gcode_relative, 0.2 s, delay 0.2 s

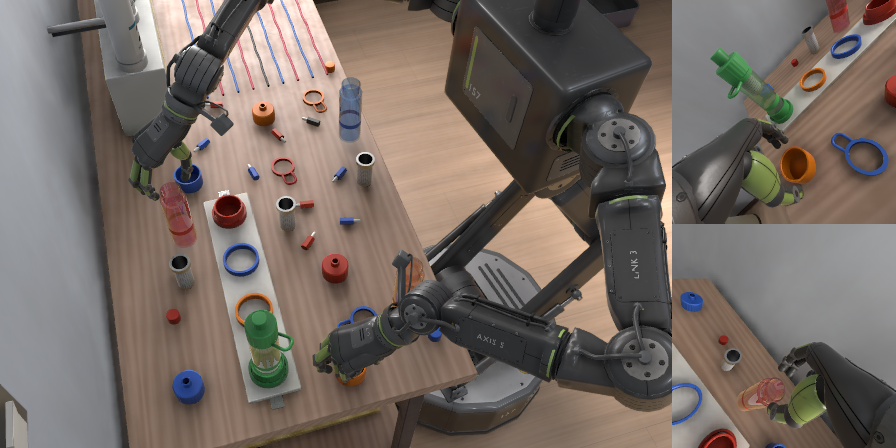R 636 -178 176, 0 0 -100, 98 18 0, 48, tips 15 15 124, 24 78 125, 6 79 125, -10 40 66, -21 39 59. L 464 218 51, -1 0 -100, -94 34 1, 66, tips 15 -6 124, 24 -87 126, 6 -87 125, -10 -40 66, -21 -39 60. Base. Camera 700 644 1120, -25 -53 -81, -90 43 0

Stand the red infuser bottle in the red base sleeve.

T1 G91 G1 X-0.1 Y0.1 Z-11.1 A0.0 B0.0 C0.0 S45.4
T1 M100 (thumb) -0.1 3.6 -0.1
T1 M100 (index) 0.0 -2.3 -0.1
T1 M100 (middle) 0.0 -2.2 0.0
T1 M100 (ring) 0.0 0.0 -1.2
T2 G91 G1 X0.0 Y0.0 Z0.0 A0.0 B0.0 C0.0 S66.2
